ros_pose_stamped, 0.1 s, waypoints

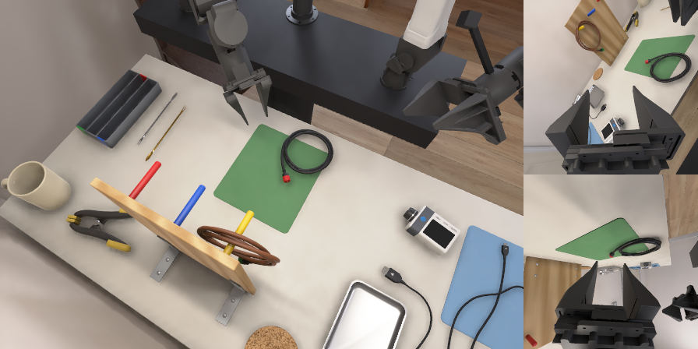R 317 66 75, 40 63 -67, -78 62 12, 44. L 262 373 207, 83 -43 -35, -55 -60 -57, 75. Camera 666 315 661, -35 -25 -90, -50 87 -5
right_pose: {position: {x: 0.3170, y: 0.0659, z: 0.0752}, orientation: {x: -0.375, y: 0.832, z: 0.223, w: 0.342}}
right_gripper: {position: 0.0442}
left_pose: {position: {x: 0.2623, y: 0.3726, z: 0.2072}, orientation: {x: -0.692, y: 0.443, z: -0.568, w: 0.052}}
left_gripper: {position: 0.0750}

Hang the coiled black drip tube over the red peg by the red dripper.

right_pose: {position: {x: 0.3497, y: 0.1026, z: 0.0765}, orientation: {x: -0.361, y: 0.848, z: 0.199, w: 0.333}}
left_pose: {position: {x: 0.2622, y: 0.3726, z: 0.2072}, orientation: {x: -0.692, y: 0.443, z: -0.568, w: 0.052}}
